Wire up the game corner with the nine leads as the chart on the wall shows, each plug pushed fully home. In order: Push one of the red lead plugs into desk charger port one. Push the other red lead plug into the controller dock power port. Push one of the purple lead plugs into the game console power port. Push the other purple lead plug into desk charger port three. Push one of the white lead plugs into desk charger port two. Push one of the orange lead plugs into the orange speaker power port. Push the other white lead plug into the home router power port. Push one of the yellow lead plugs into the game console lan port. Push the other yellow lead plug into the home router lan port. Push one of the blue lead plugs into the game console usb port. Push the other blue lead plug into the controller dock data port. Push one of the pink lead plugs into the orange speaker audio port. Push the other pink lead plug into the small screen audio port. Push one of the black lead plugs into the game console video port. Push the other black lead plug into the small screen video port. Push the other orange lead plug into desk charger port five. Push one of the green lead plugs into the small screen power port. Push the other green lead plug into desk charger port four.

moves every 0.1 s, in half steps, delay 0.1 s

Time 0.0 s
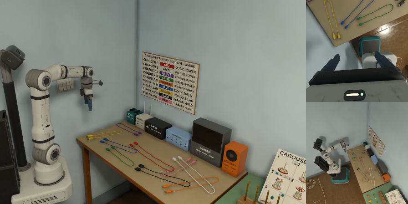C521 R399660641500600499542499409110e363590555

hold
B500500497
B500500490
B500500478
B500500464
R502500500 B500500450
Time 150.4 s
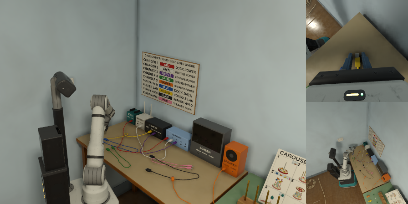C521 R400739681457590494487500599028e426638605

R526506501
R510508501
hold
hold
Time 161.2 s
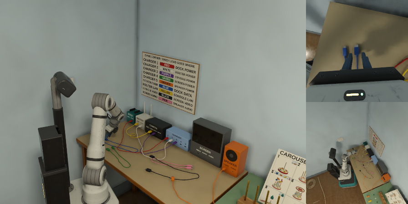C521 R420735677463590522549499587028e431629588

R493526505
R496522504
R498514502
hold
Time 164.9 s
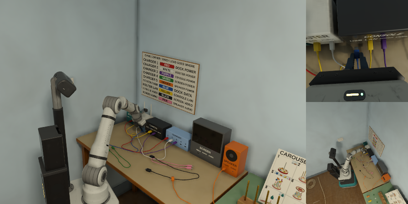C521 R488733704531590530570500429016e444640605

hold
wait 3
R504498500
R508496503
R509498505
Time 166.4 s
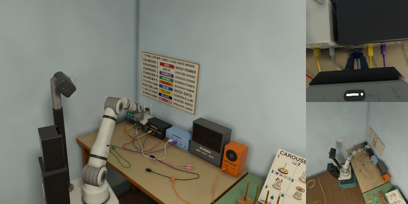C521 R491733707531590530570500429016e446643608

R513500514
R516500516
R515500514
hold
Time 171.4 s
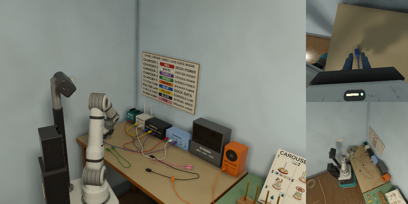C521 R414736668463590522550500587025e429627580

R494528503
R496522502
R498512502
hold
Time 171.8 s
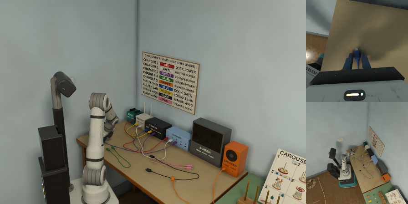C521 R413740669462590522549500587025e429628583

R498504502500500500482
hold
hold
hold
hold
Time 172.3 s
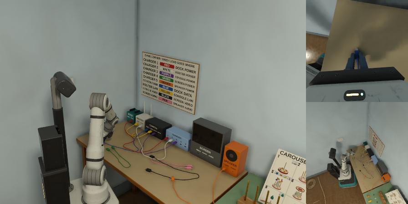C521 R413740669462590521549500587013e429628584

R500504502
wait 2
R505472511500508500500
R508438521500514500500
R509408527500520500500
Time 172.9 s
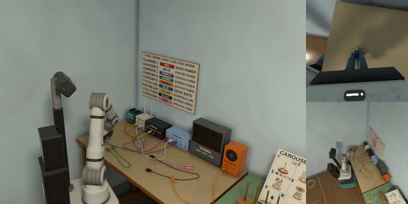C521 R413734671463590523554500584013e428627581

R510398531500526500500
R515398544500534500500
R519408559500542500500
R525434577500554500500
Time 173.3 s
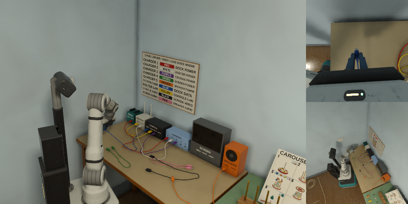C521 R417713680470590531572500569013e428625575

R530462588500562500500
R534486592502566502500
R534504592502568502500
R534512592502568500500
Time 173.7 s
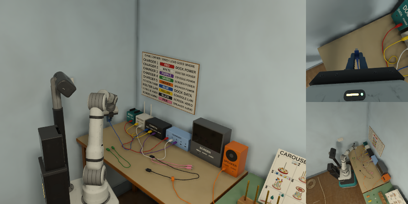C521 R423709699487590541596500529013e427628585

R534516592500568500500
R534516590500566500500
R532516590500566500500
R532516590502568498500
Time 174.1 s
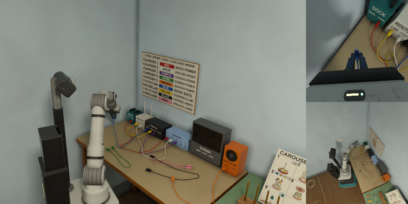C521 R430712718508590542598500480013e426637602

R534520588502568498500
R534526588500564500500
R535534584500558502500
R534548572506544505500
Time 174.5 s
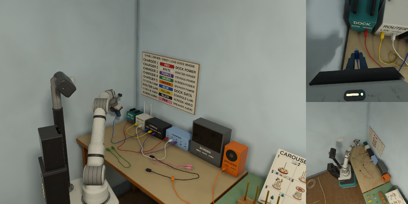C521 R437717737526590534579500438013e425654624

R530558558509528507500
R525562543507512505500
R522564533504504502500
R519546528
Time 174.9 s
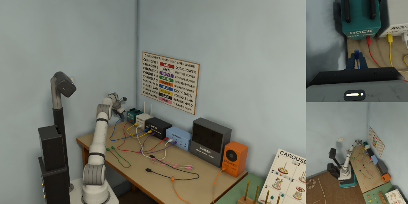C521 R443730747528590534570505428013e427666634

R517524526
R510508519
R505504509
R500500502
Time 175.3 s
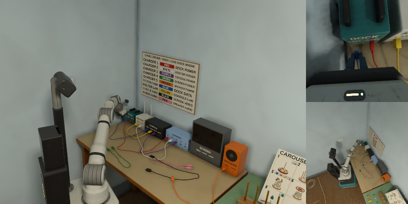C521 R445734751528590534570506428013e428672638

hold
hold
R502498502498500498500
R503496506496500496500
R505498509494500495500
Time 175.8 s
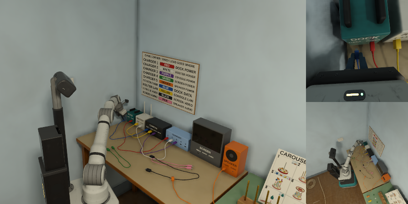C521 R446733752529590533570504428013e428674639

R507498507
R509498507
R509498507
R507500507
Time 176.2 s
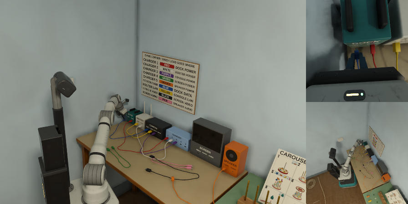C521 R447733753530590532570502428013e428679641

R507500507
R507498507
R509498509
R511498509
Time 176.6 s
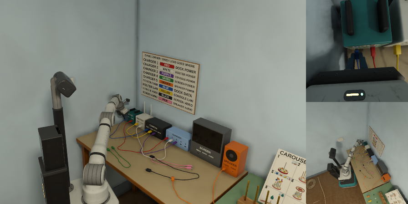C521 R448733754529590531570502428013e429682643

R513498512
R516498516
R516498516
R514498516
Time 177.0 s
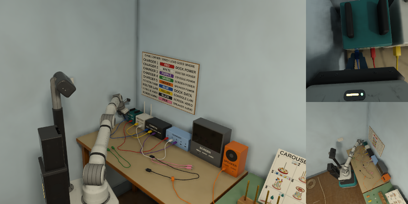C521 R449733755529591530570502428013e430687645

hold
hold
R509498509
R505498507
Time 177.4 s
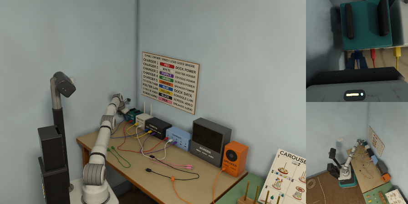C521 R449733755529591530570501428013e430688645

R502498502
R498498498
hold
hold
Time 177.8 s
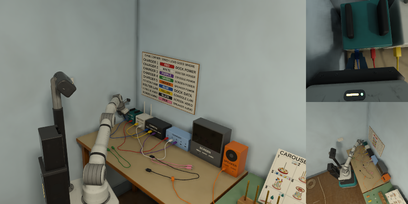C521 R449733755530590532570502428013e429683643

hold
R498498498500500500510
R498498498500500500509
hold
hold
